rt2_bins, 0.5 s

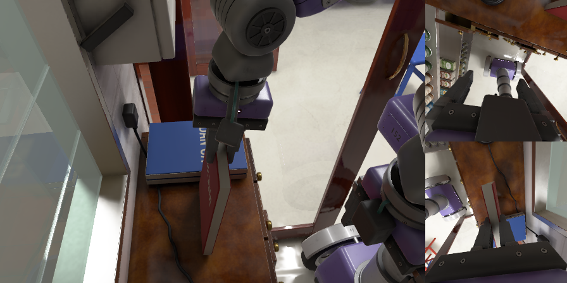R 548 -32 208, 16 -3 -99, 98 -13 17, 18. L 400 158 194, 0 0 -100, 0 -100 0, 94. Camera 608 289 595, -10 -66 -74, -98 20 -4

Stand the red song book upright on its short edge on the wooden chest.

0 132 129 125 134 159 128 254 128 128 128 128 128 128 0
